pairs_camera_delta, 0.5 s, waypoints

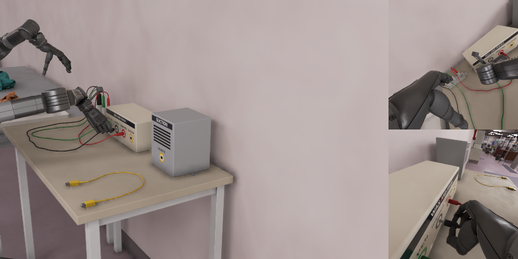R -395 14 2086, 40 76 52, 53 27 -80, 3, tips 17 33 106, 19 57 108, 7 44 65, -10 42 58, -22 41 53. L -647 -273 2097, -2 95 30, -83 15 -53, 96, tips 15 12 123, 21 -106 124, 4 -106 125, -13 -107 122, -28 -104 102. Base. Camera 702, 2 -95 -31

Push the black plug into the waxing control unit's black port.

R: position x=+13 y=-3 z=+10 rotation rx=+0.0 ry=-0.1 rz=-0.1 grip=-3 thumb thumb_x=+3 thumb_y=+20 thumb_z=-11 index index_x=+5 index_y=-21 index_z=-14 middle middle_x=+0 middle_y=+1 middle_z=-2 ring ring_x=-1 ring_y=+1 ring_z=-1 little little_x=+0 little_y=+0 little_z=-2 | L: position x=+0 y=+0 z=+0 rotation rx=+0.0 ry=+0.0 rz=+0.1 | base forward=+0 left=+0 turn_left=+0.0
